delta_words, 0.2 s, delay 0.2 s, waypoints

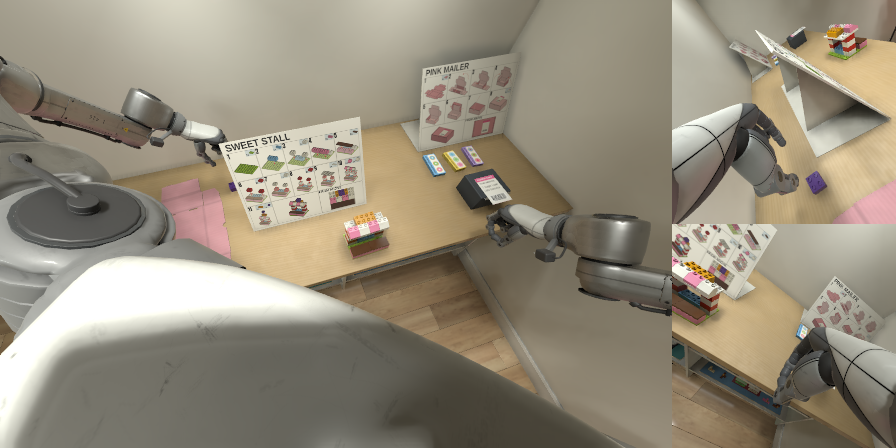R 424 559 268, 0 100 0, -25 0 97, 0, tips 19 46 122, 19 59 123, 7 47 73, -11 45 66. L -386 580 561, 1 100 -4, -94 0 -33, 30, tips 13 -19 134, 16 -82 135, 7 -47 80, -11 -43 71. Base. Head 24 61. Camera 722, 0 88 48, 100 0 0

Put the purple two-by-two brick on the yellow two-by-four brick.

R right 0 tipaway 0t500503499i501499500m500500501r500500501 L left 13 down 69 near 3 tipaway 2 ccw 5 tipleft 1 open 1t500500500m500500500r500500500 B501500500 E496499
